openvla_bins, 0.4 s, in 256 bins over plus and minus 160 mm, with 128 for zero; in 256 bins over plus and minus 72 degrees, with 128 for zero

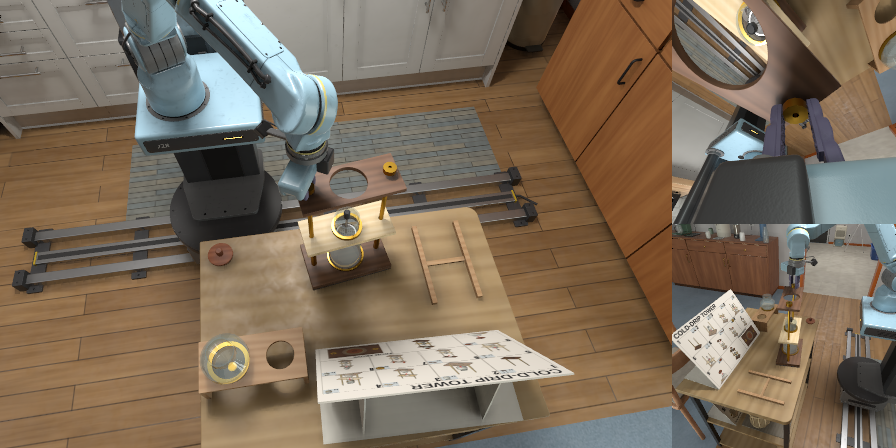R -48 -78 821, -1 49 87, -34 81 -47, 23. Base. Camera 1742, 0 -50 -87

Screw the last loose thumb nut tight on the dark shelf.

133 133 126 127 169 200 53 128 128 128
